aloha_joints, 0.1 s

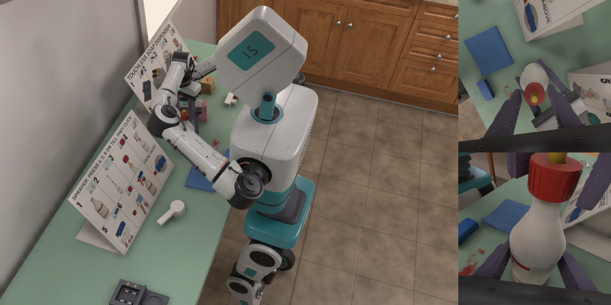R joints 82 47 -108 85 -33 64 -102, 409 -103 55, -34 75 -57, 91 41 0, 74. L joints 111 -10 -99 71 -67 85 161, 417 -121 193, 1 0 -100, 99 -12 1, 51. Torso joints 401. Base. Camera -166 994 1457, 22 -61 -76, -93 -37 3
[1.932, -0.172, -1.736, 1.233, -1.163, 1.481, 2.812, 0.40, 1.427, 0.820, -1.880, 1.481, -0.568, 1.123, -1.788, 0.58, 0.401, 0.000, 0.000, 0.000]

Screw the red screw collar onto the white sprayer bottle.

[1.932, -0.172, -1.736, 1.233, -1.163, 1.481, 2.813, 0.20, 1.427, 0.820, -1.880, 1.481, -0.568, 1.123, -1.787, 0.50, 0.401, 0.000, 0.000, 0.000]
